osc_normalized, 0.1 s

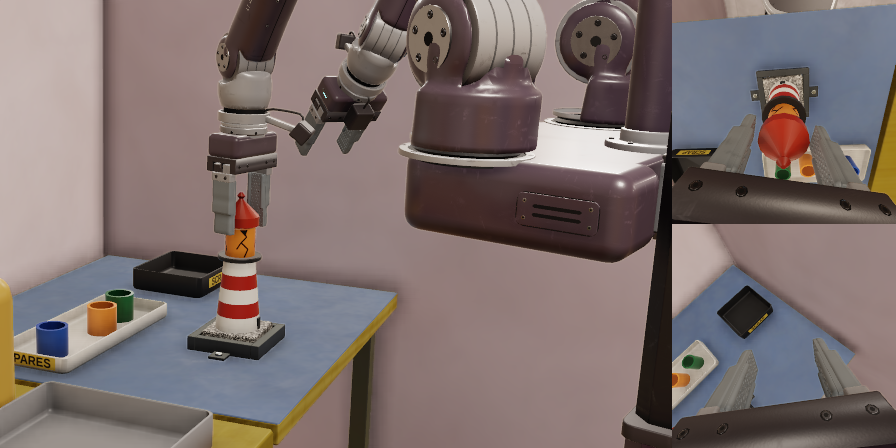R 488 -208 268, 59 -26 -76, -40 -92 0, 65. L 483 -1 178, 1 0 -100, -3 100 0, 63. Base. Camera -335 1033 467, 53 -82 -21, -84 -55 5

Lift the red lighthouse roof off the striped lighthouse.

[0.000, 0.000, 0.000, 0.000, 0.000, 0.000, -0.38, -0.002, 0.000, -0.002, 0.000, -0.006, -0.325, -0.35, 0.000, 0.000, 0.000]
